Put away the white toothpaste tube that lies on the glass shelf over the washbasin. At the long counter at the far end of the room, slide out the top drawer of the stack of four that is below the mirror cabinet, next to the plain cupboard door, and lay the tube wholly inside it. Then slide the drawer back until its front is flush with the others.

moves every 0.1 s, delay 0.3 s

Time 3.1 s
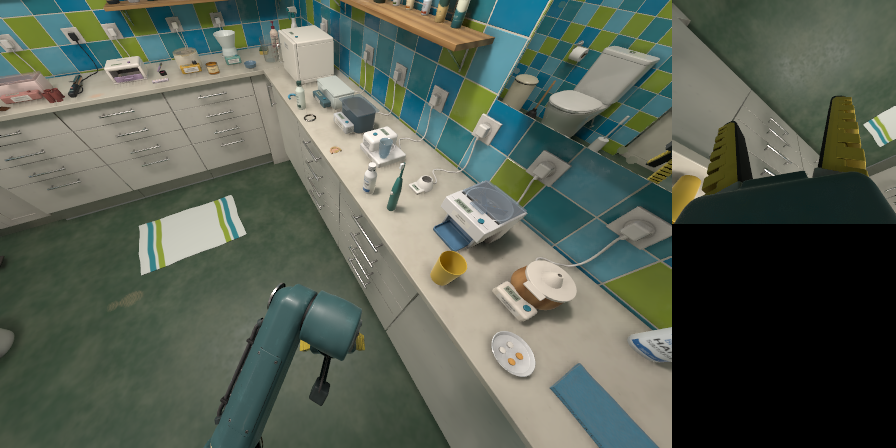C554 R498642272498600504400498499092e456608213 E564554

hold
B500500504
B500500514
B500500528
B500500542
B500500553
B500500562
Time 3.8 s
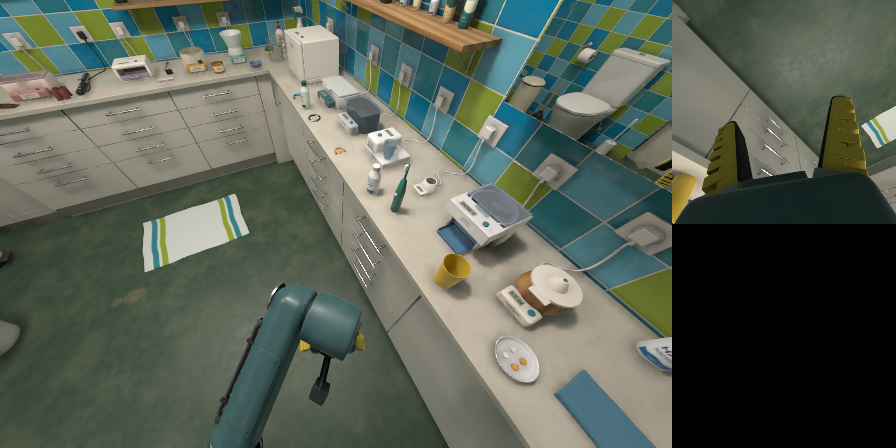C554 R498642272498600504400498499092e456608213 E564554

B500500568
B500500571
B500500571
B500500569
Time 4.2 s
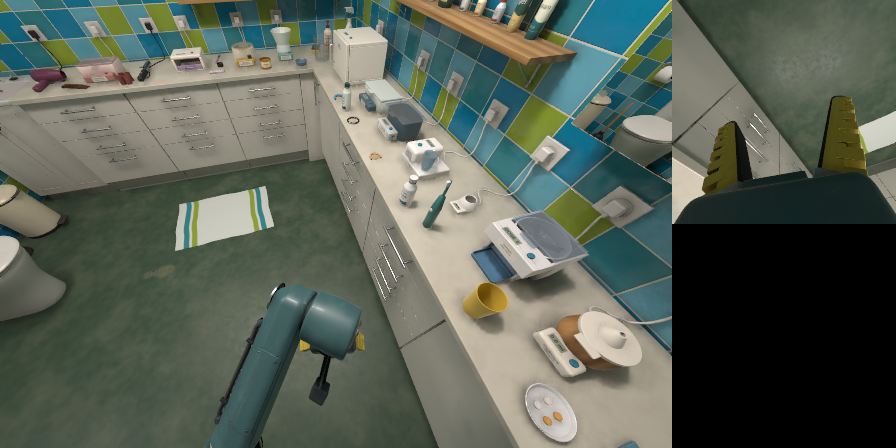C554 R498642272498600504400498499092e456608213 E564554

B500500564
B500500556
B500500545
B500500533
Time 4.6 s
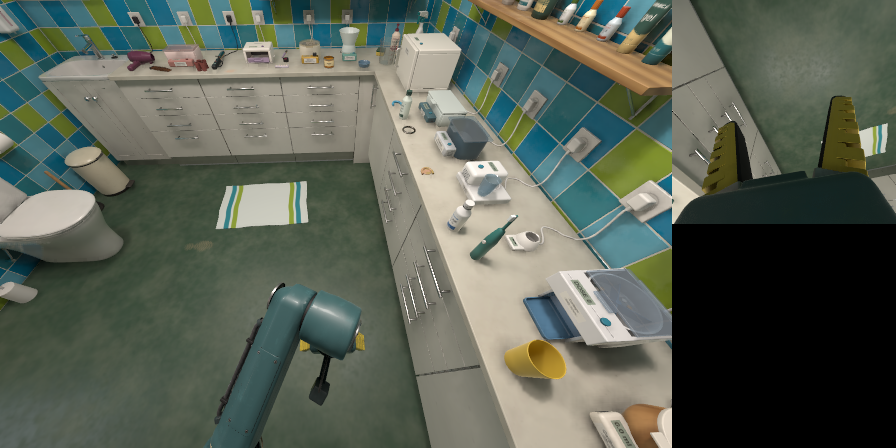C554 R498642272498600504400498499092e456608213 E564554

B500500519
hold
hold
B500500500
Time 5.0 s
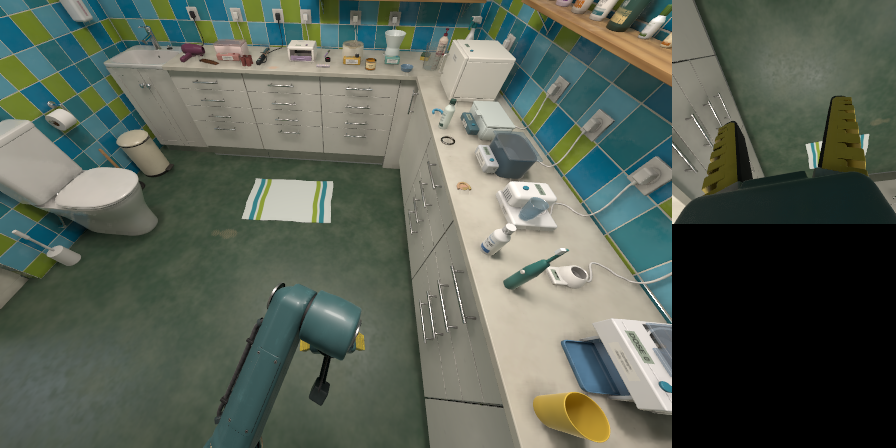C554 R498642272498600504400498499092e456608213 E564554

R500503500e500503500
R500511500e500511500
R500519500e500518500
R500523500e500521499
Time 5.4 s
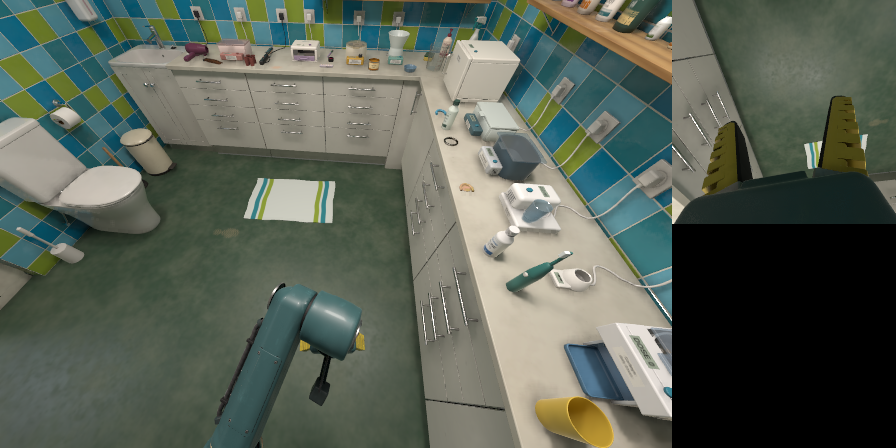C554 R498642272498600504400498499092e456608213 E564554

R500524500e500521499
R500522500e500521499
R500516500e500520501
R500507500e501513501
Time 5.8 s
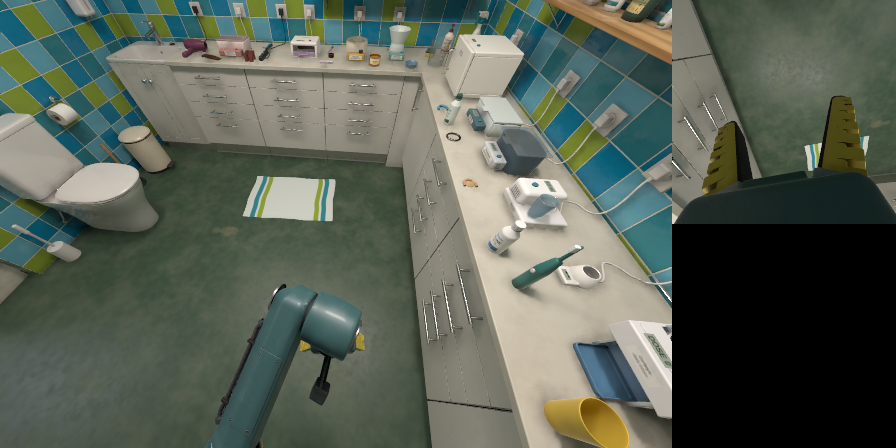C554 R498643272498600504400498499092e456607213 E564554

hold
hold
hold
R500501500
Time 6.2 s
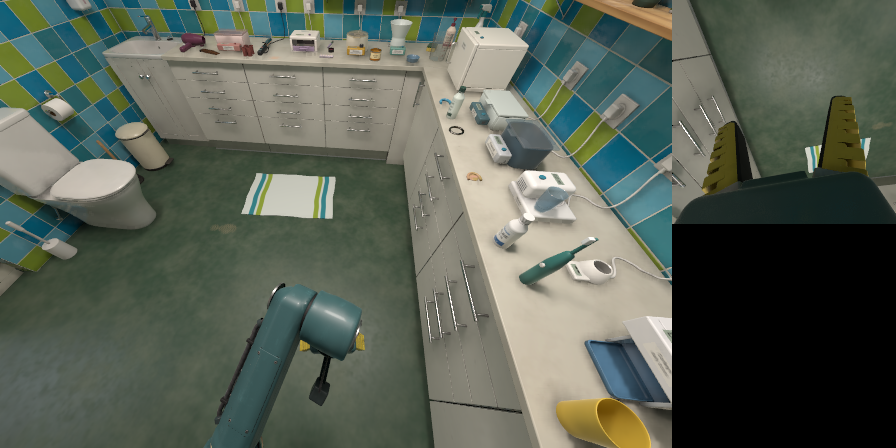C554 R498641272498600504400498499092e456608213 E564554

R500501500500500500460
R503501501500497499460
R507502502501494498460
R513503505501488496460
R520505506501482493467
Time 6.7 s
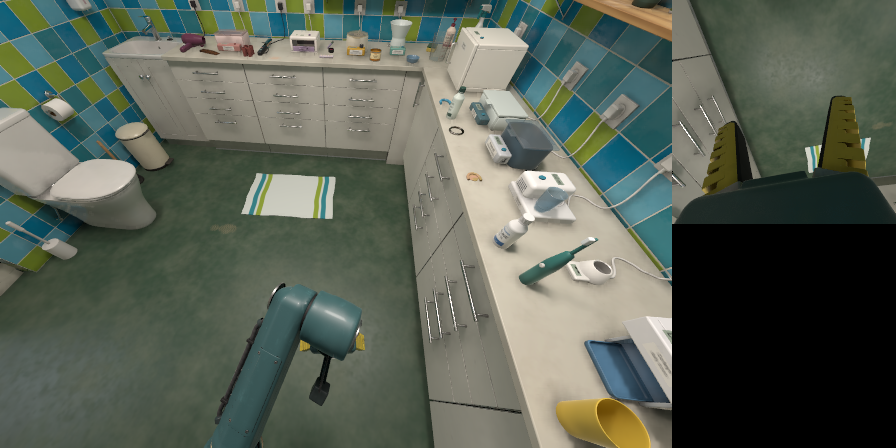C554 R498642272498600504400498499092e456608213 E564554

R527506509502477491500
R531508510502472490500
R533508511501470488500
R533508511500471487500
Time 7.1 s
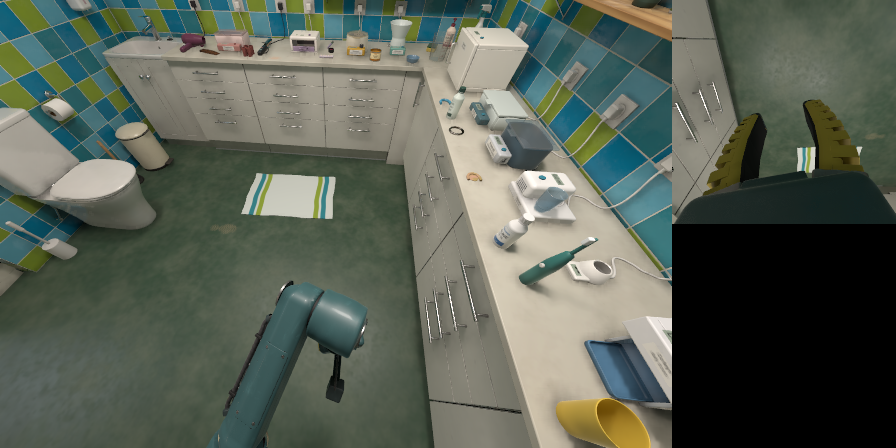C554 R504643274503600506402504481042e457609215 E564554

R533508511499471487500
R534508511498471486500
R534507511496471486500
R534507511495471486500
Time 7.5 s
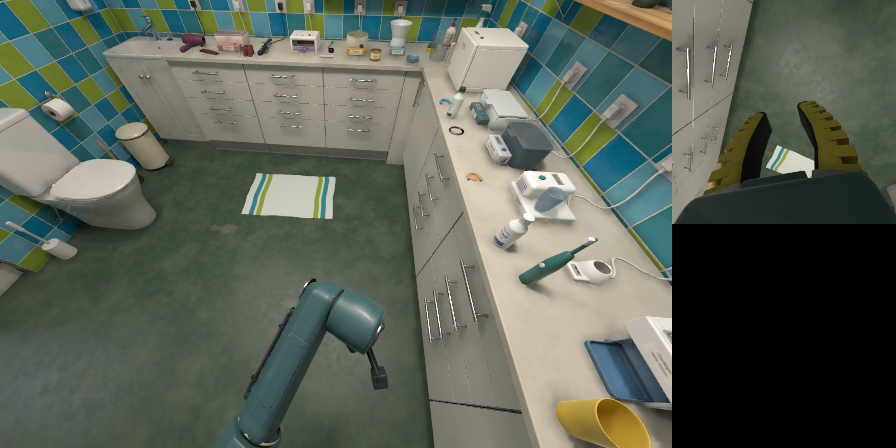C554 R518647278516598511421519441037e460611219 E564554

R533507512495472485500
R533508511494472485500
R533508510493472485500
R534507511492473484500
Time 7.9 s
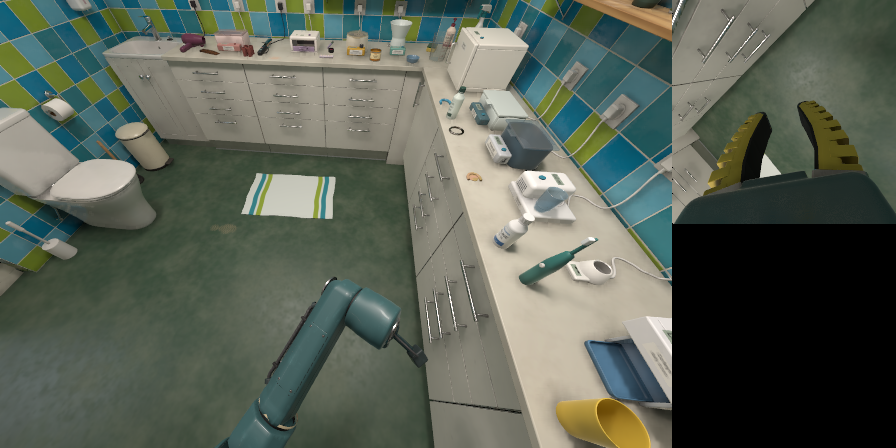C554 R533650283529595516460527413037e464612224 E564554

R533508511491474484500
R533508511491474484500
R533507511490474483500
R533507511488475482500
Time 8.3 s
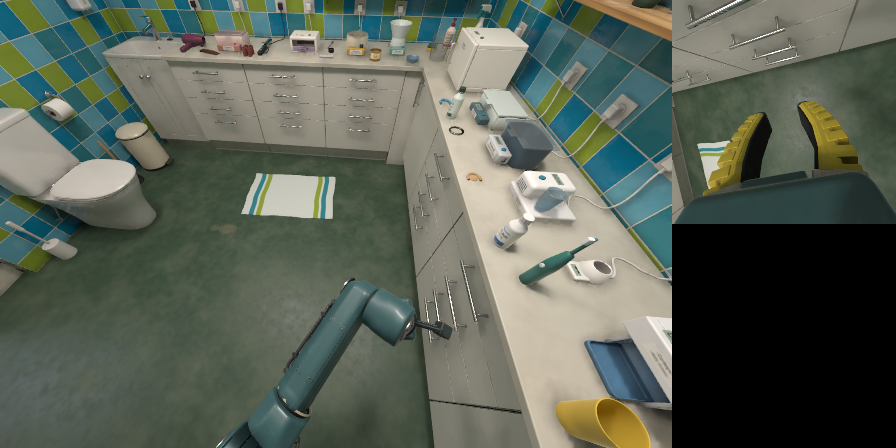C554 R548654288542589520505520402037e468613228 E564554

R533508511487476483500
R532508511487477483500
R532508511486478482500
R531510511485478482500
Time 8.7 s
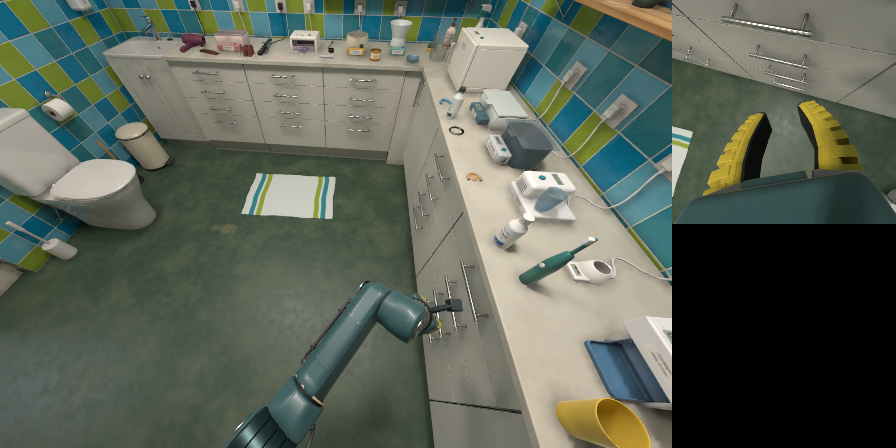C554 R563657293554581525545498411037e473614233 E564554

R531510512485478481500
R530511511484479481500
R529512510483481481500
R528512511483482481500
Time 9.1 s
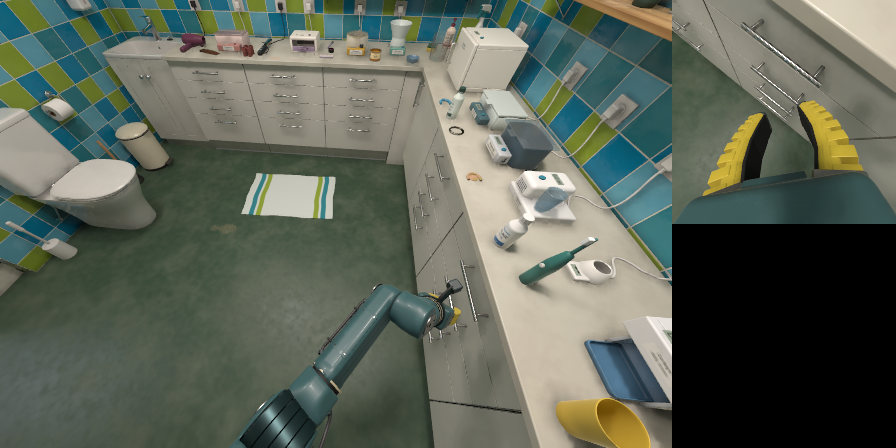C554 R577661298564571528568465435037e480614238 E564554

R525513510483484483500
R521512509485486485500
R514509507490490489500
R507506504494494493500
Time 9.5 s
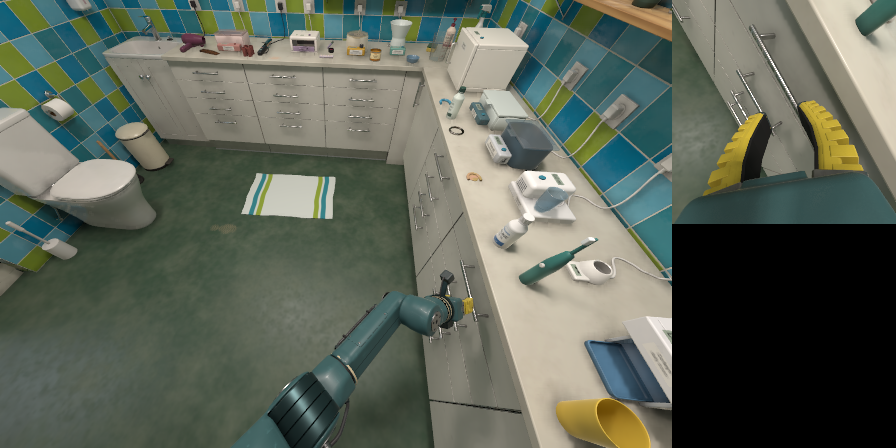C554 R590666303574560532568433470037e488614244 E564554

R503503502497497496500
R501501501
hold
hold
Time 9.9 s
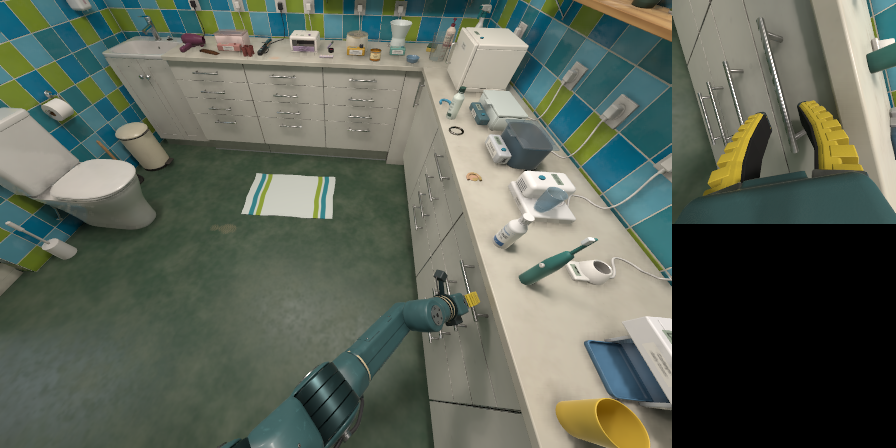C554 R597670306578553534558419493037e495614247 E564554

hold
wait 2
R500500500e498503500
Re496507500
Re496508500
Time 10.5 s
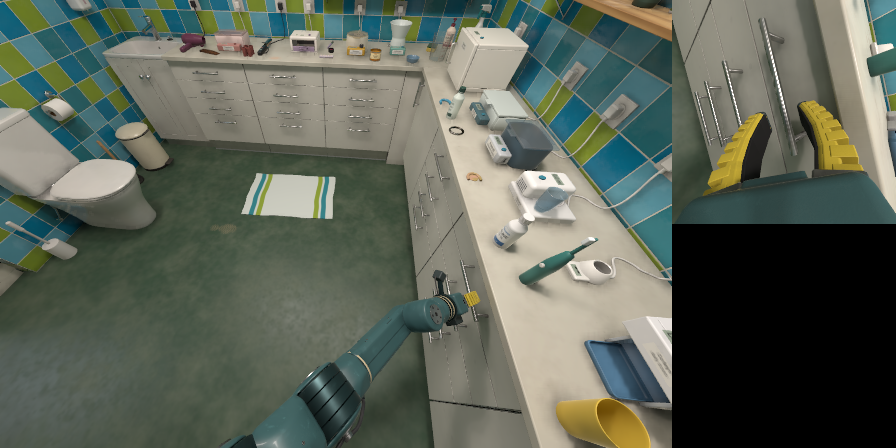C554 R598671306579552534557418494037e496615247 E564554

R500499500e497506500
Re498503501
Re498504500
hold
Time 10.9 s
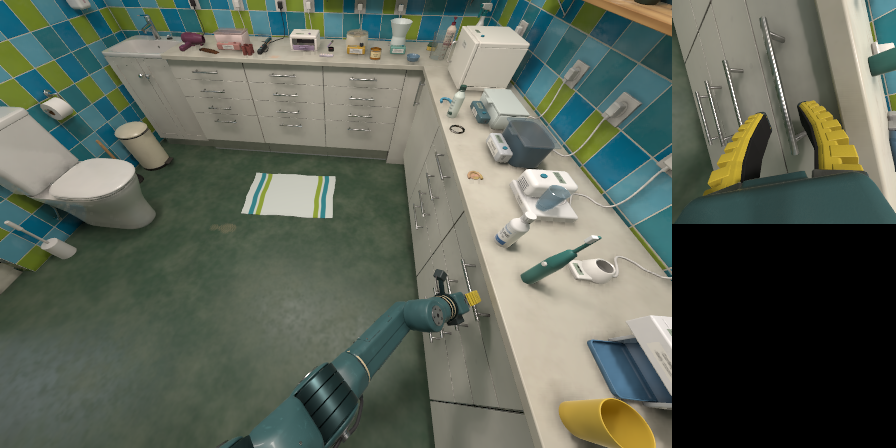C554 R597669306578552534557418494037e495615247 E564554

hold
hold
hold
R500500500
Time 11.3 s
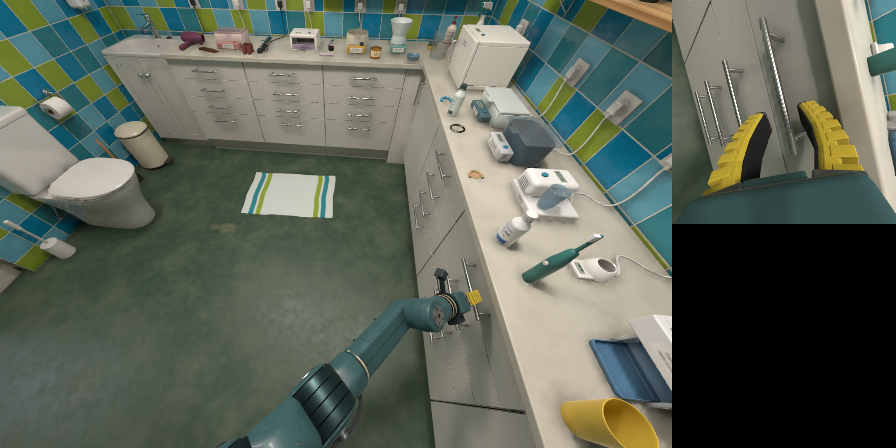C554 R597668306579552534557418494037e494616247 E564554

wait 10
R500499500
Re498506499
Re496511499
Re496512500
Re497510500
Re498508500
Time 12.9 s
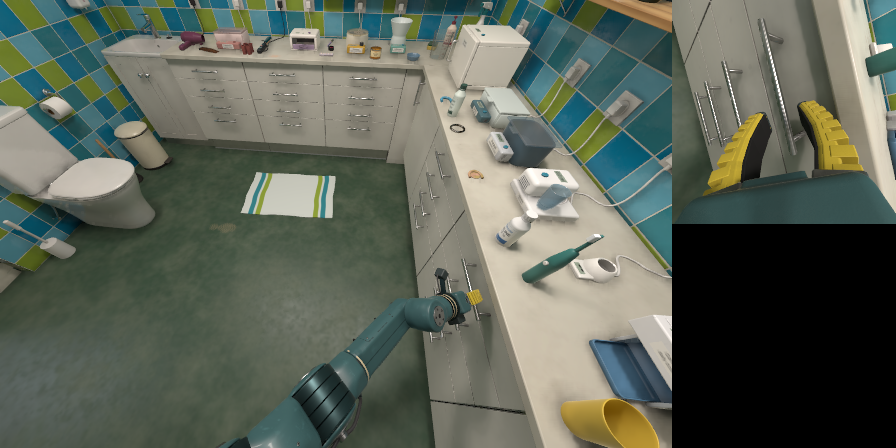C553 R598667306579552534557418494037e493616246 E564554

Re498506500
Re499504500
Re499503500
Re499507499
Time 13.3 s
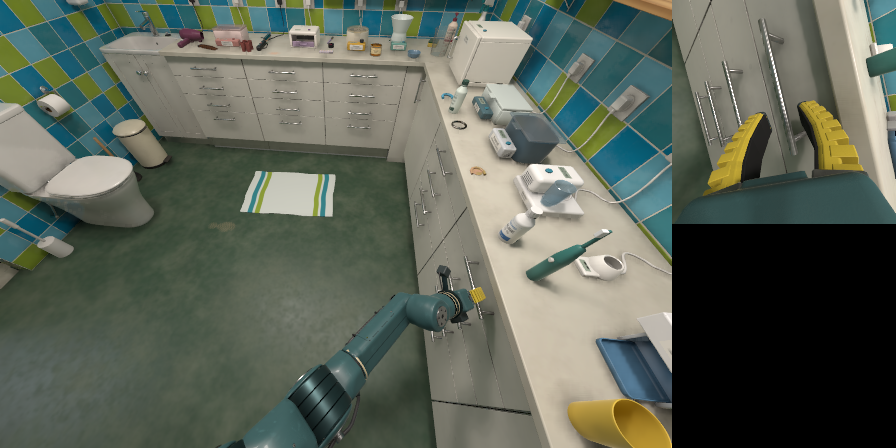C554 R597663306579552534557418494037e492617246 E564554

Re498510499
hold
hold
hold
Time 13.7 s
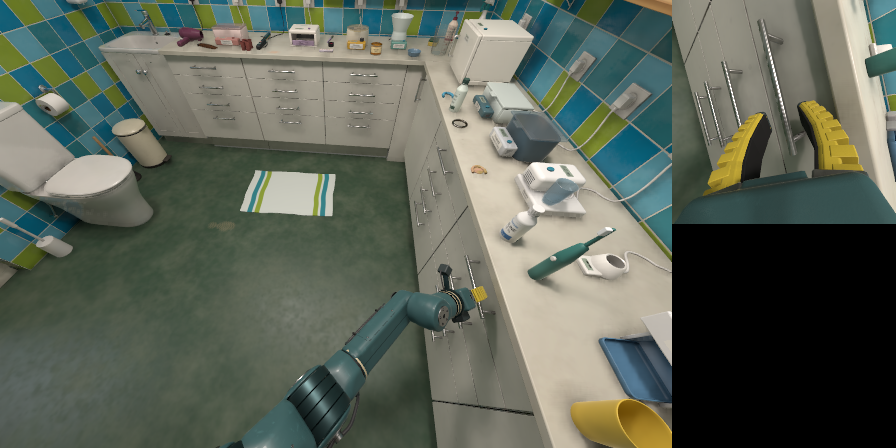C553 R598661306579552534557418494037e492617246 E564554

hold
hold
hold
hold
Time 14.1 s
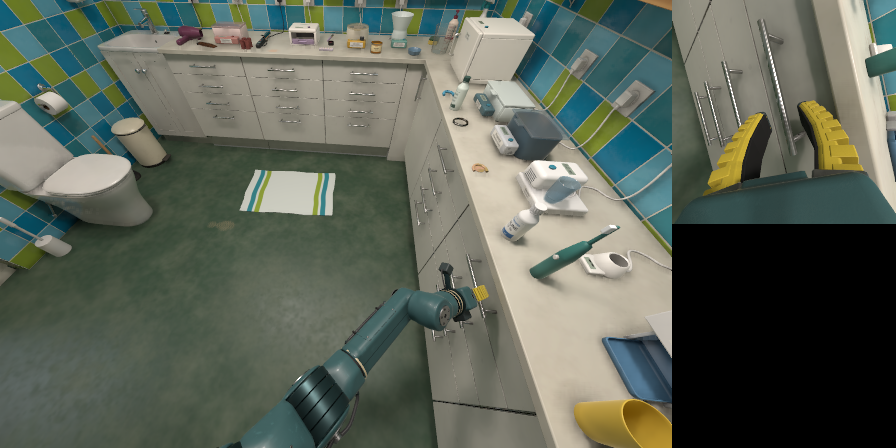C554 R597659306579552534557418494037e491617246 E564554

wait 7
R503503497
R508507493
R515511492
R519514494
R517512498
R511508502
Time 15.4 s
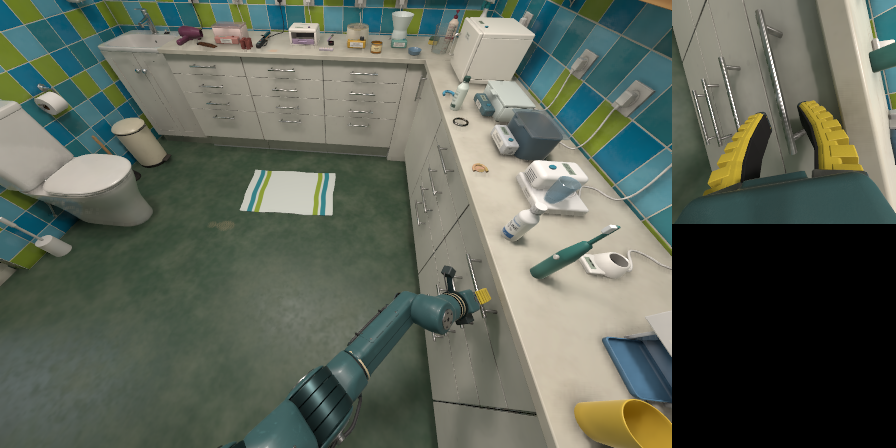C554 R599661304579552534557418494037e493617246 E564554

R504505503
hold
hold
R500500500500499501463
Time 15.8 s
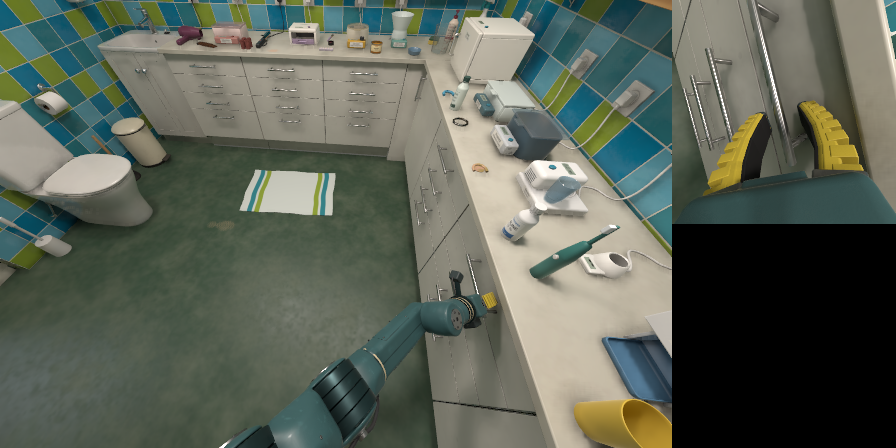C554 R606666303579552534557418494037e501611248 E564554

hold
R500500500500500500500
hold
hold
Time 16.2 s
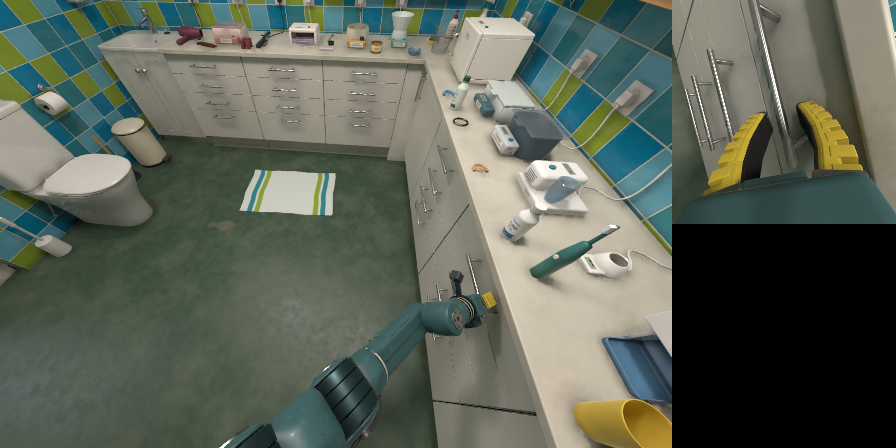C554 R606666304578552534557418494029e502610248 E564554

hold
R501500500
hold
hold
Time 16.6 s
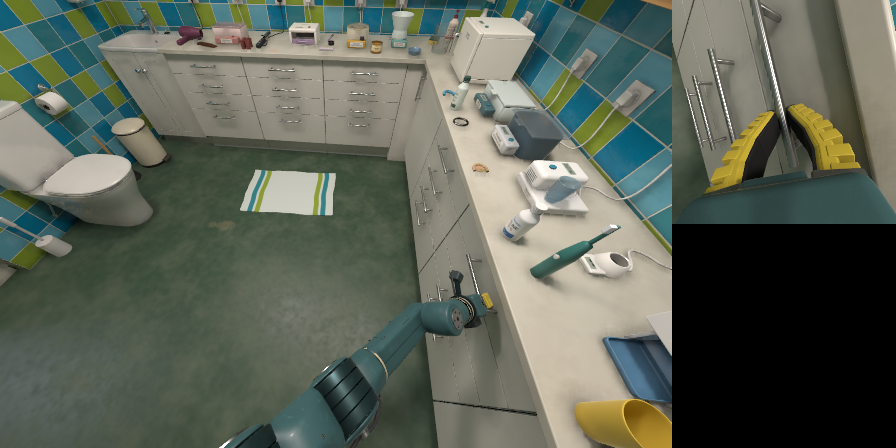C554 R606666303578552534557418494009e502610248 E564554

R497500500
R490500501
R478500503
R465501504
R453501506
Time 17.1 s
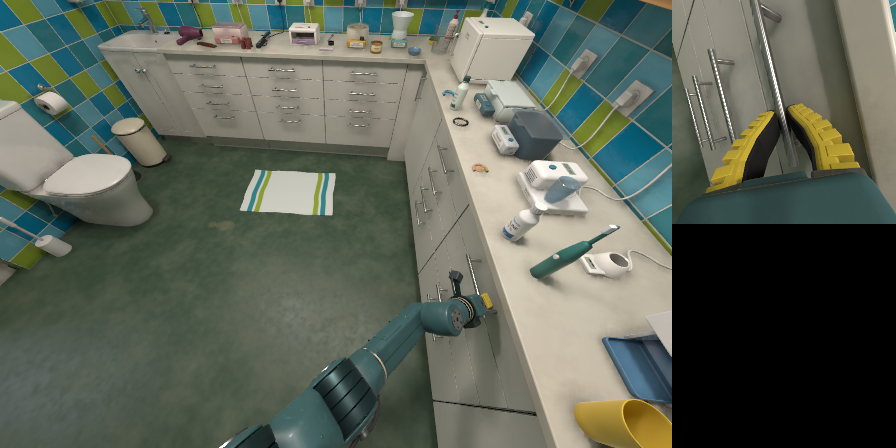C554 R606666303578552534557418494008e501611248 E564554

R447501507
R450501507
R453501506
R453501506
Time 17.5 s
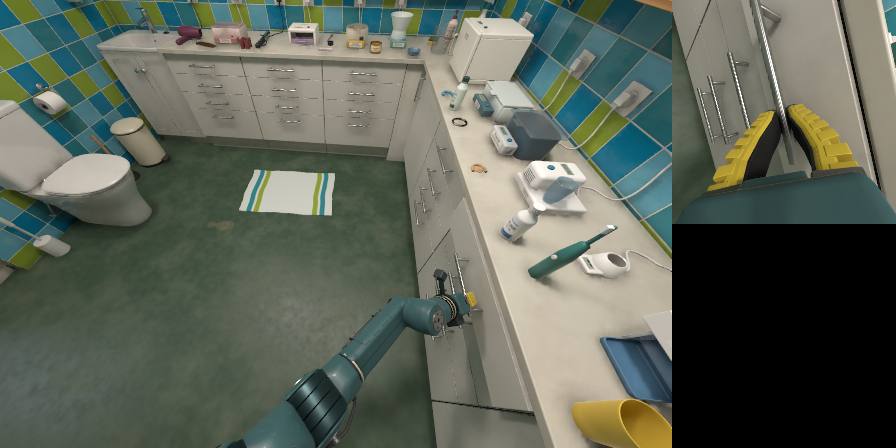C554 R593666305578552534557418493007e488621244 E564554

R451501507
R451501507
R452501506
R457501506
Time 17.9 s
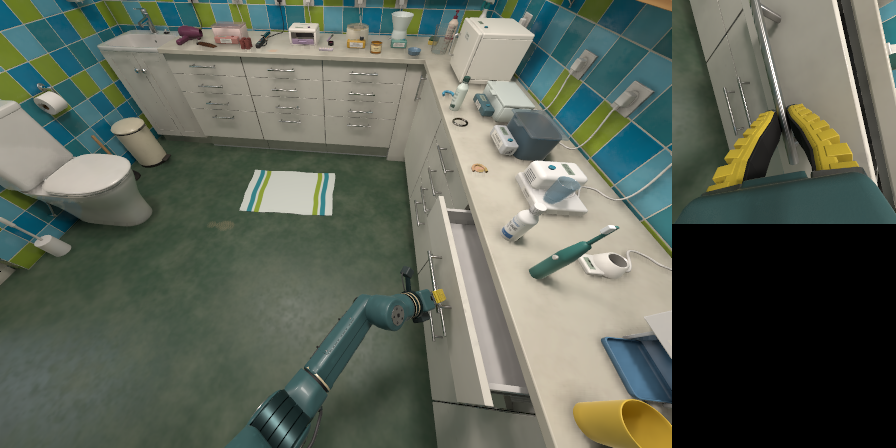C554 R572666307578552534557418493007e474629236 E564554

R464501505
R475501504
R484501503
R492501502
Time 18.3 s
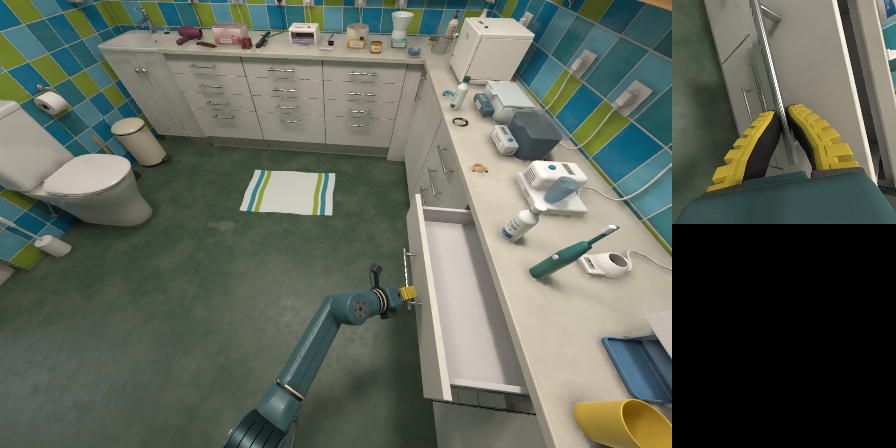C554 R552666309578552534557418493008e464632229 E564554

hold
hold
R499500501500500500500
hold
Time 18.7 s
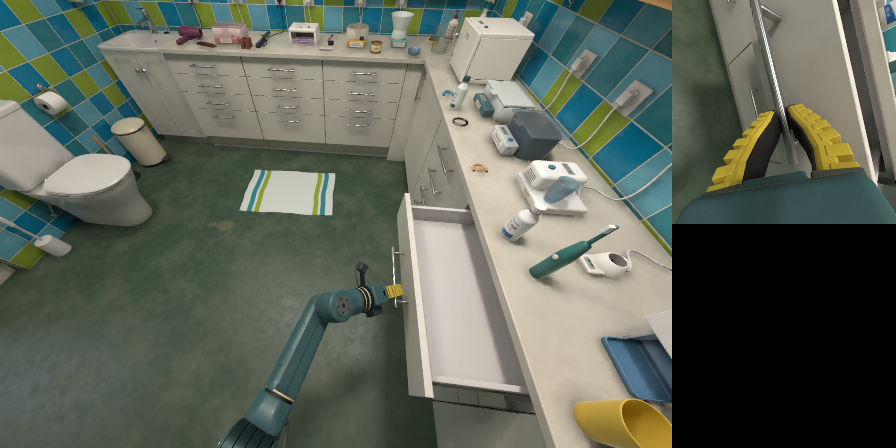C554 R545666310578552534557418493008e461633227 E564554

hold
hold
R499500500
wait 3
R500500500500500500540
R500500500500500500540
R500500500500500500540
R500500500500500500533
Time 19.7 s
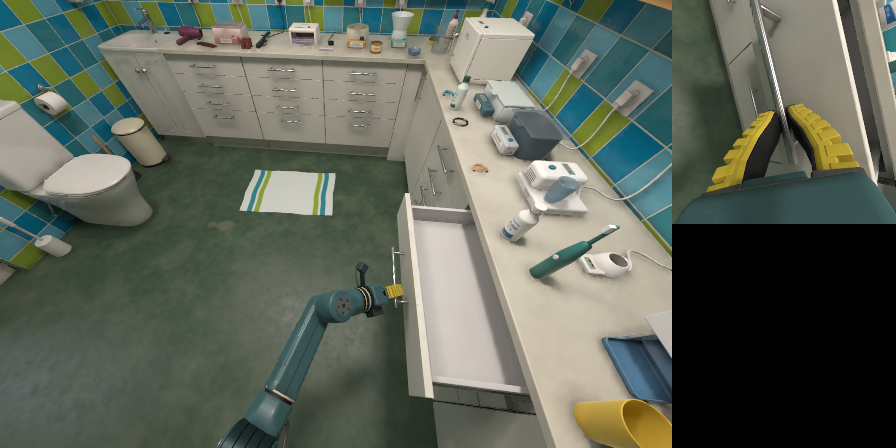C554 R545666310578552534557418493008e462633227 E564554

hold
hold
hold
R497498499
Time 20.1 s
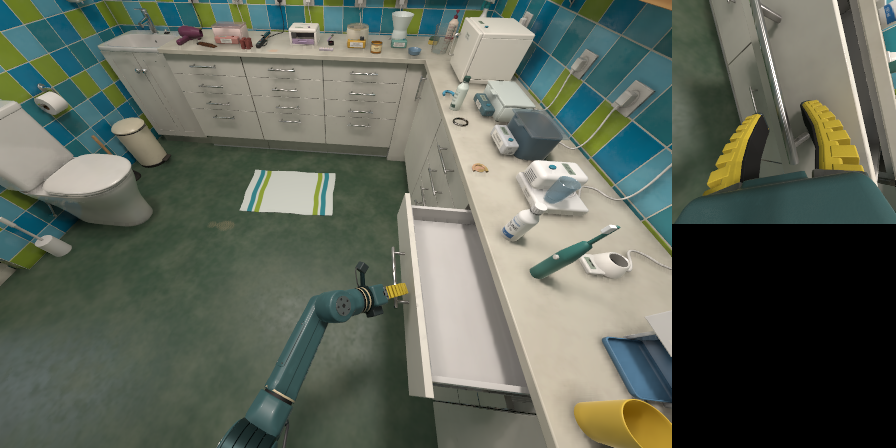C554 R545666310578552534557418493050e462633227 E564554

R492496498
R485491496501500501500
R478483493503500503500
R478477493506500507500
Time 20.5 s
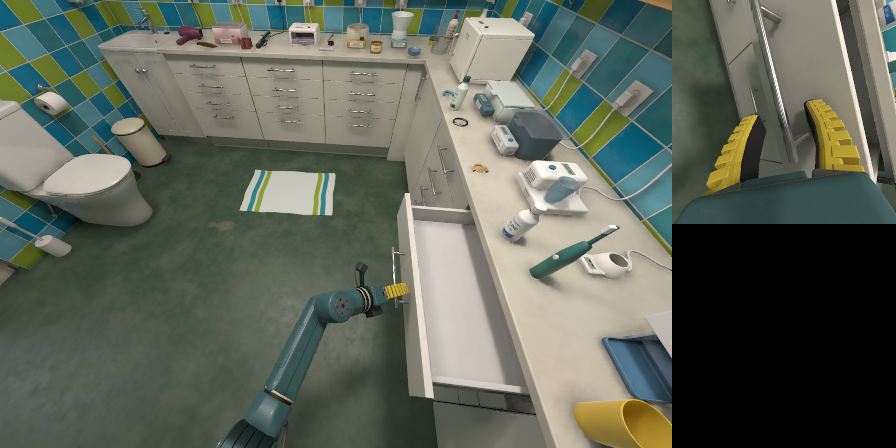C554 R544665310578552534557418493051e461633227 E564554

R481474496509501511500
R487474500510502513500
R491477501510503514500
R493478502510504515500
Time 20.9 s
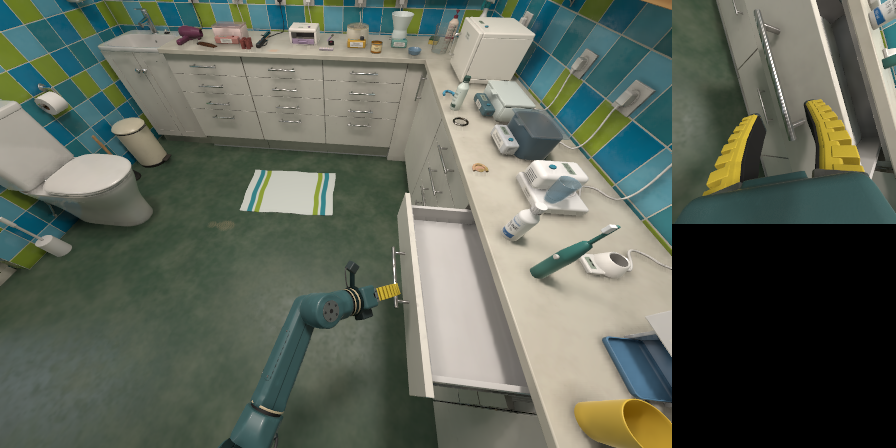C554 R536659307575554537561422489051e458633221 E564554

R493478503509504515500
R493478503508504515500
R493478502507504516500
R494478503507505516500
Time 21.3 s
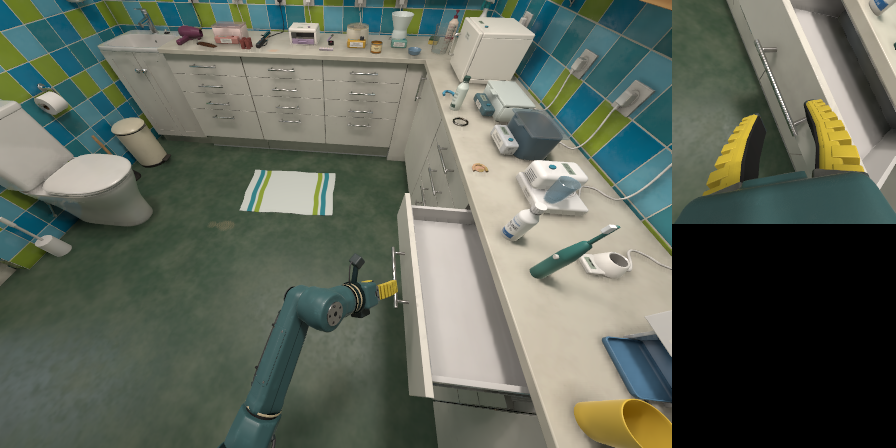C554 R530647307563564544577442473051e458632221 E564554

R494477504506506516500
R493477503505506516500
R493477502504506516500
R493478502503506515500
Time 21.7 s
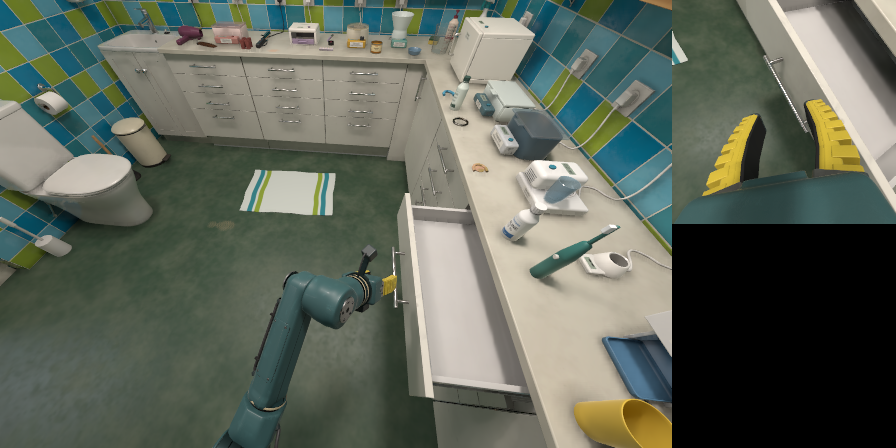C554 R527637309550572548586465462051e460629225 E564554

R494481502502506512500
R496486501501504509500
R498491501500503506500
R499495501500502504500
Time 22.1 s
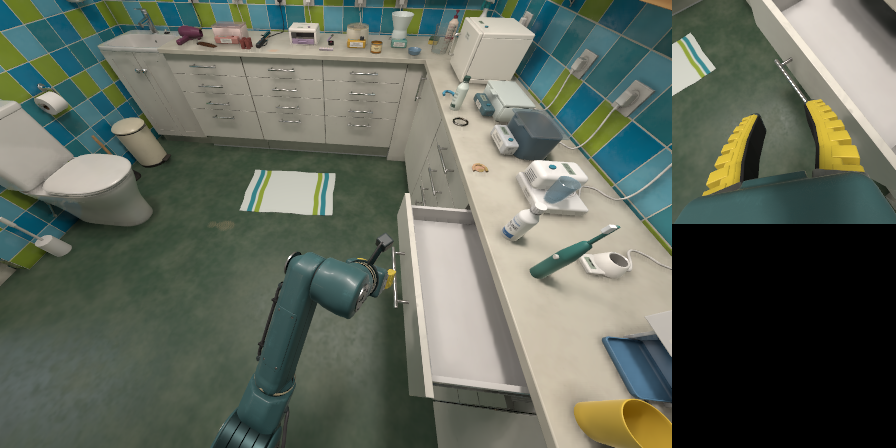C554 R524627310538579548587488452051e464625233 E564554

hold
hold
hold
hold
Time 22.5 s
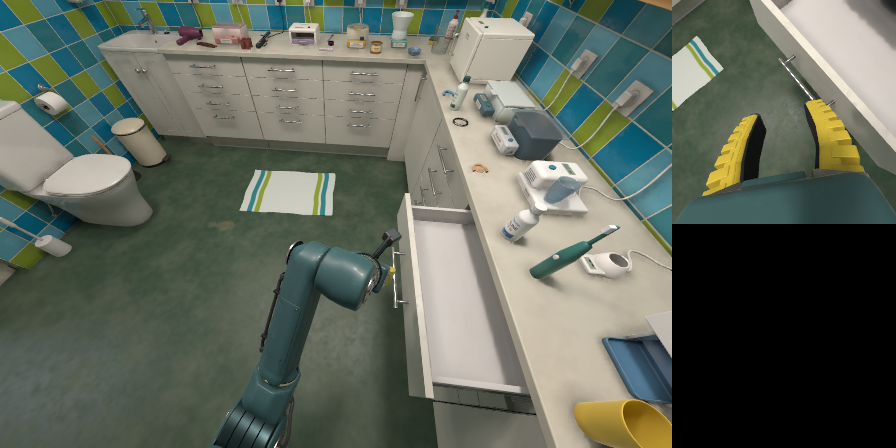C553 R523623310533582547586495449051e467622237 E564554

B500500501
B499501504
B498501508
B497501512
B497502516
B496504519
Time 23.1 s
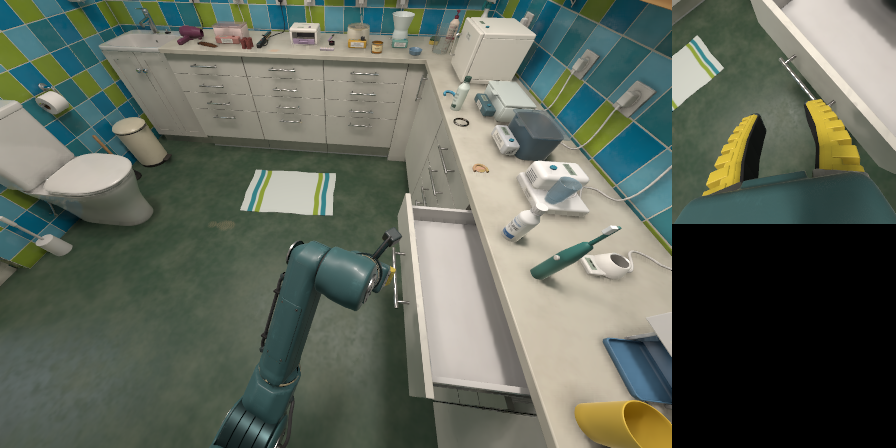C554 R523623310533582547586495449051e467622237 E564554

B494504523
B492504527
B492506531
B491508534
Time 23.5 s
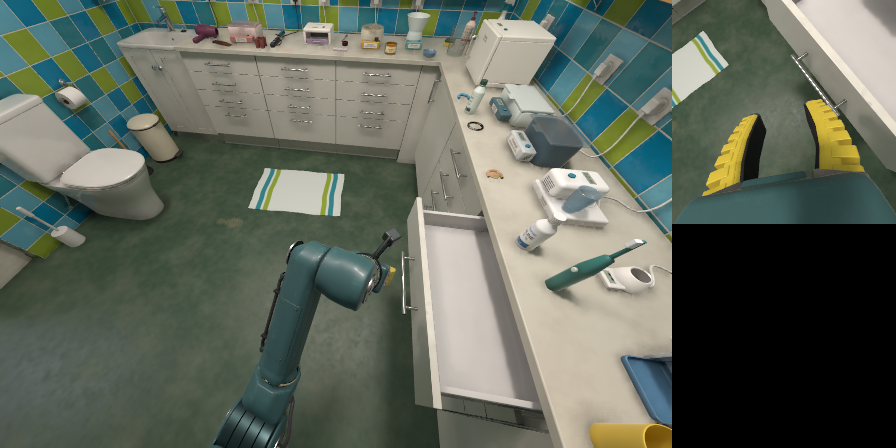C554 R523623310533582547586495449051e467622237 E564554

B489509537
B487511541
B486513544
B484515547
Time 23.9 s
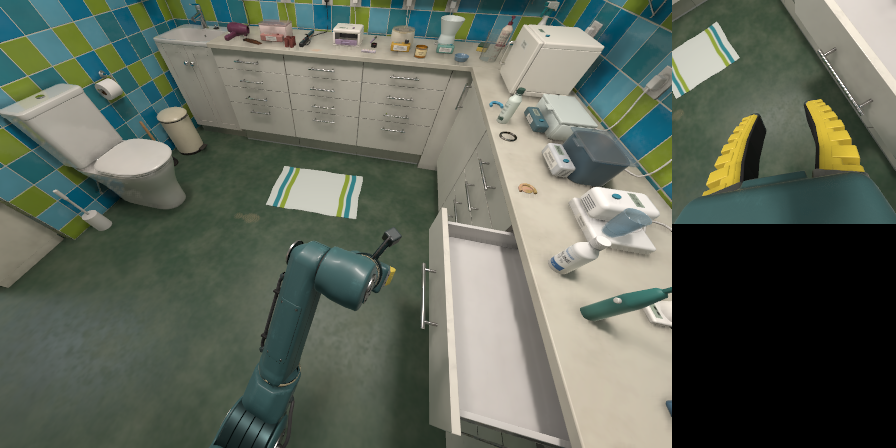C553 R523623310533582547586495449051e466622237 E564554

B483518551
B482521554
B480524556
B479528559
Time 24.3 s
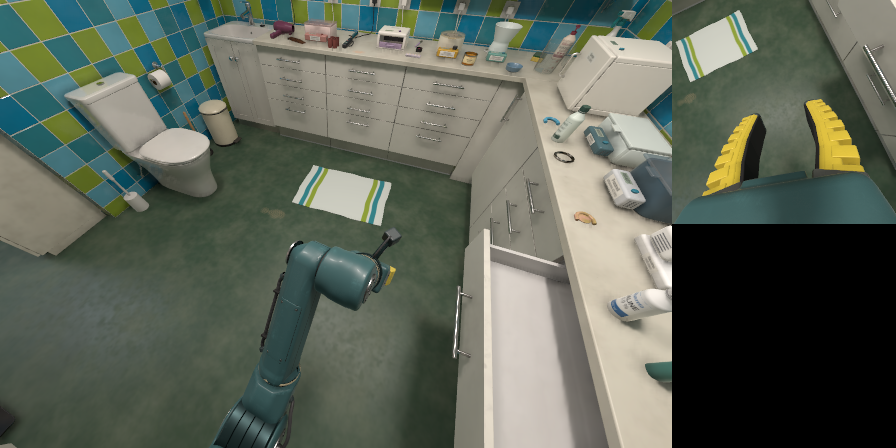C553 R523623310533582547586495449051e466622237 E564554

B478532562
B478536564
B479540566
B479544568
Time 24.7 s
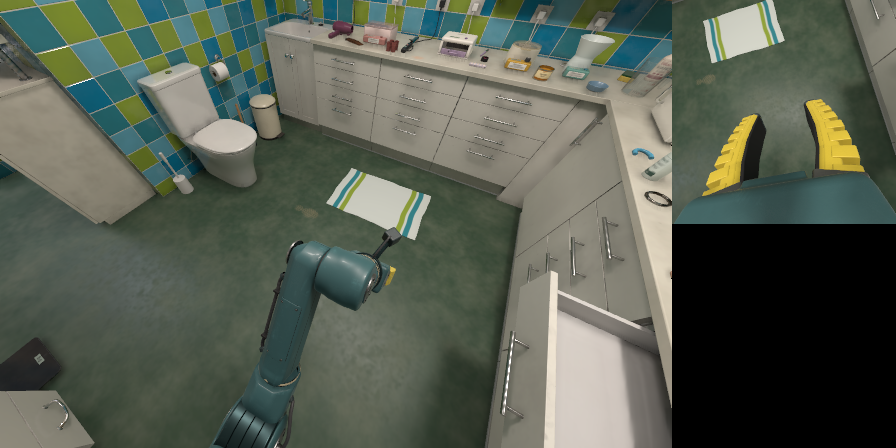C554 R523623310533582547586495449051e467622237 E564554

B479548571
B481553573
B484557574
B486561575
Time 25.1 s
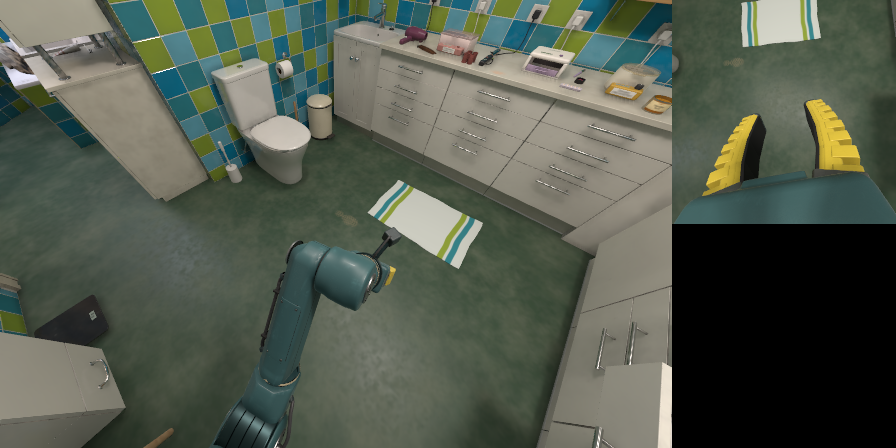C554 R523623310533582547586495449051e466622237 E564554

B488565576
B492568578
B497570579
B501571579
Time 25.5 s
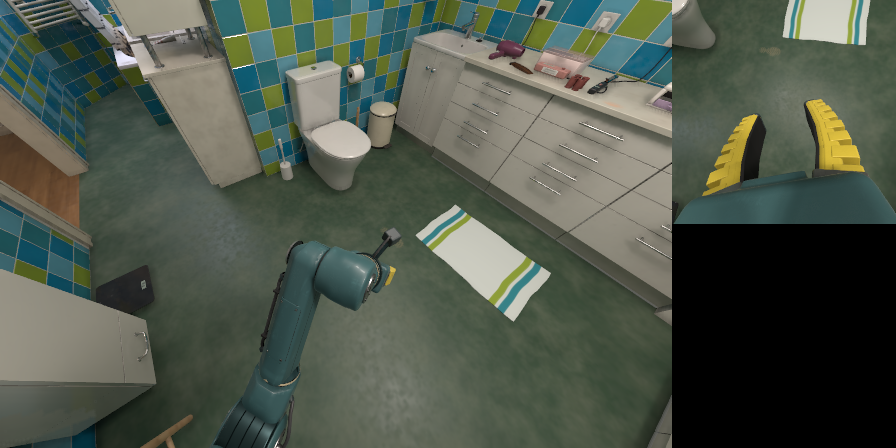C554 R523623310533582547586495449051e466622237 E564554

B505572580
B510573581
B515573581
B519572580
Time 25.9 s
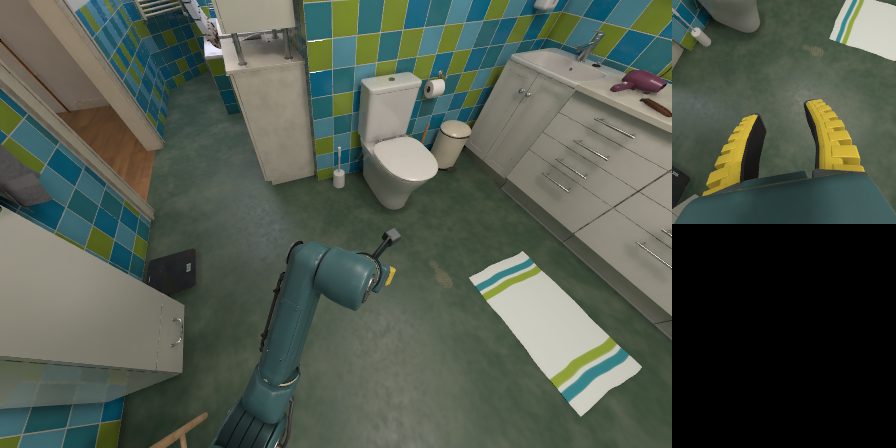C554 R523623310533582547586495449051e466622237 E564554

B523570580
B527567580
B531564580
B534560579
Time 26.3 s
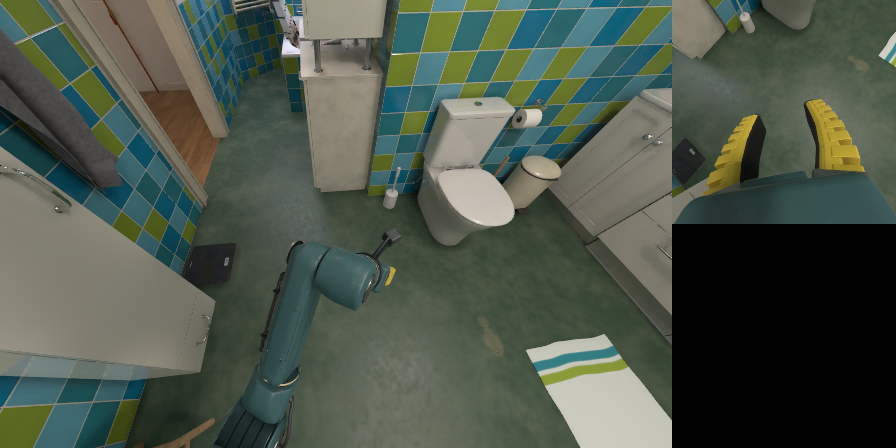C553 R523623310533582547586495449051e466622237 E564554

B537556578
B539552576
B539548575
B540543574
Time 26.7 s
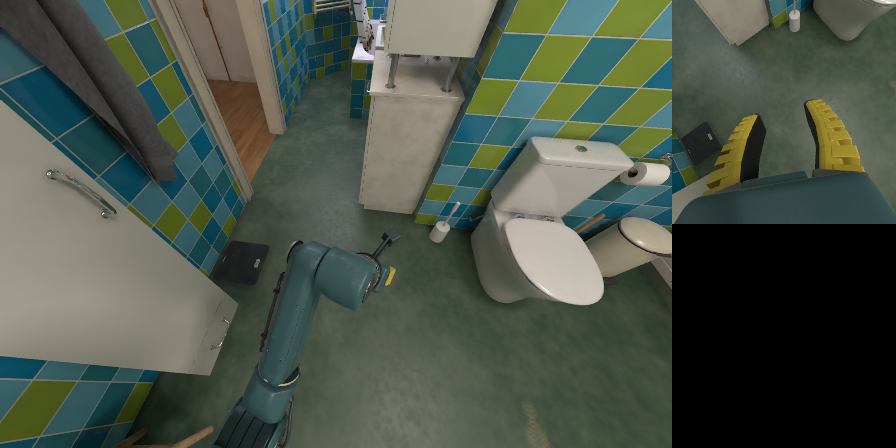C553 R523623310533582547586495449051e466622237 E564554

B540537573
B540533571
B539529568
B537525566
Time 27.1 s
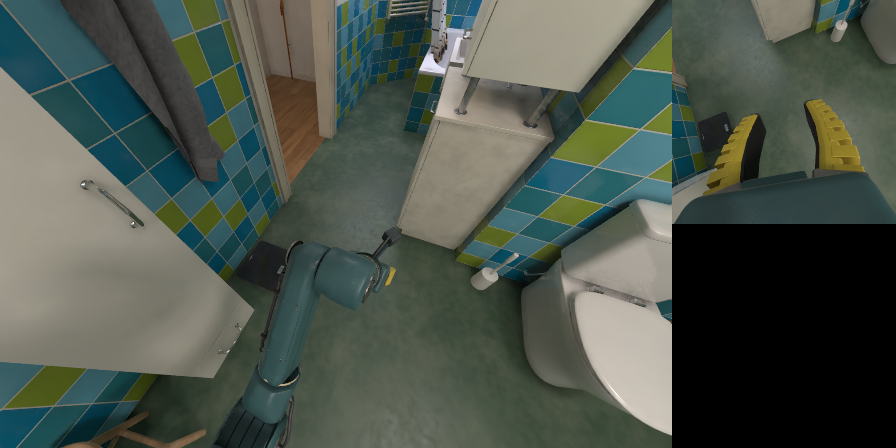C553 R523623310533582547586495449051e467622237 E564554

B535521564
B533517562
B531514559
B528512557
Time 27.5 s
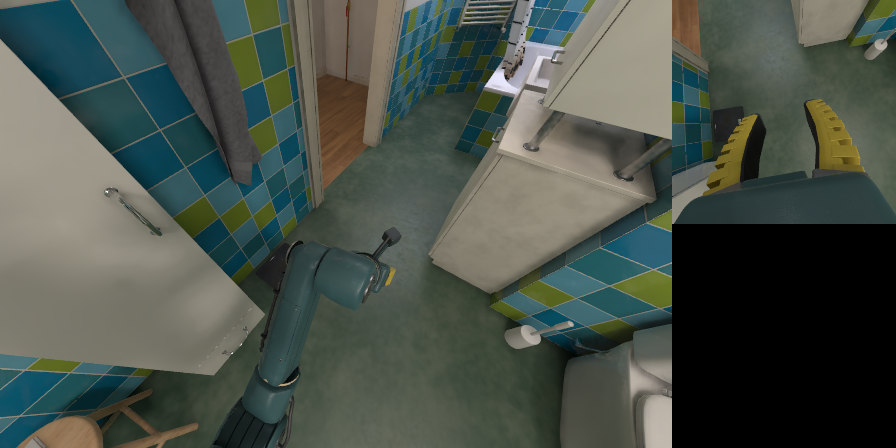C553 R523623310533582547586495449051e466622237 E564554

B525509554
B523506551
B521505547
B518504544
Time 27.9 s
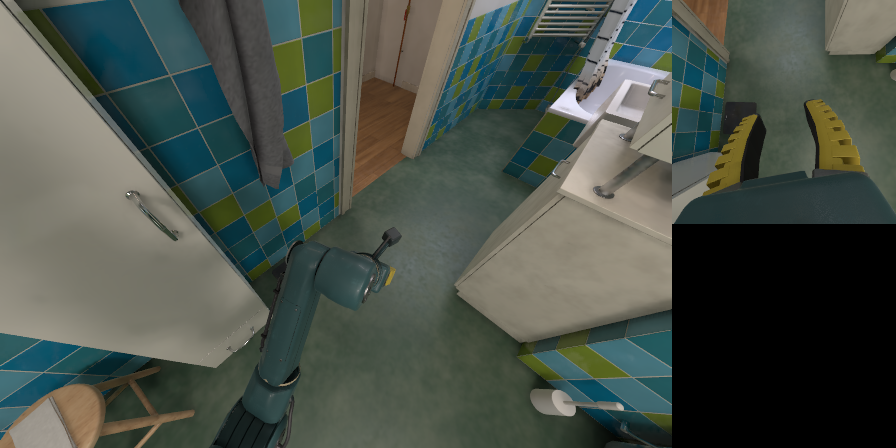C553 R523623310533582547586495449051e466622237 E564554

B515503541
B513502538
B512501534
B510501530
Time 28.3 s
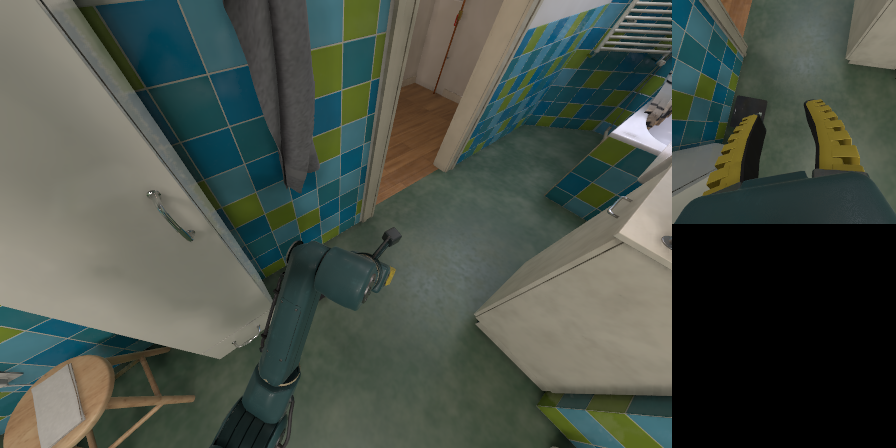C553 R523623310533582547586495449051e467622237 E564554

B508501527
B506500524
B505500520
B504500515
